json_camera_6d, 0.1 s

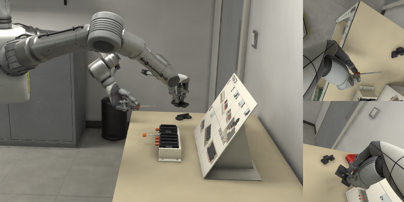R 114 -8 1726, 14 86 50, 63 -47 62, 3, tips 17 40 134, 26 59 136, 7 60 136, -11 47 60. L -67 23 1821, 85 41 -32, 16 -80 -58, 0, tips 17 -39 134, 18 -60 135, 7 -48 68, -11 -46 60. Base. Camera 645, 2 -96 -30
{"right": {"position": [0.114, -0.008, 1.726], "rotation": [-0.763, -0.224, 0.607, 0.630, -0.467, 0.620], "gripper": 0.003, "thumb": [0.017, 0.040, 0.134], "index": [0.026, 0.059, 0.136], "middle": [0.007, 0.060, 0.136], "ring": [-0.011, 0.047, 0.060]}, "left": {"position": [-0.067, 0.023, 1.821], "rotation": [0.494, -0.444, 0.747, 0.159, -0.799, -0.580], "gripper": 0.000, "thumb": [0.017, -0.039, 0.134], "index": [0.018, -0.060, 0.135], "middle": [0.007, -0.048, 0.068], "ring": [-0.011, -0.046, 0.060]}, "base": [0.000, 0.000, 0.000]}

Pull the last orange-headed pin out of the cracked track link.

{"right": {"position": [0.155, -0.015, 1.761], "rotation": [-0.613, -0.251, 0.749, 0.746, -0.496, 0.444], "gripper": 0.000, "thumb": [0.016, 0.056, 0.129], "index": [0.024, 0.050, 0.132], "middle": [0.006, 0.053, 0.132], "ring": [-0.011, 0.047, 0.060]}, "left": {"position": [-0.066, 0.008, 1.869], "rotation": [0.433, -0.462, 0.774, 0.176, -0.798, -0.576], "gripper": 0.000, "thumb": [0.019, -0.070, 0.120], "index": [0.024, -0.029, 0.119], "middle": [0.007, -0.048, 0.068], "ring": [-0.011, -0.046, 0.060]}, "base": [0.000, 0.000, -0.001]}
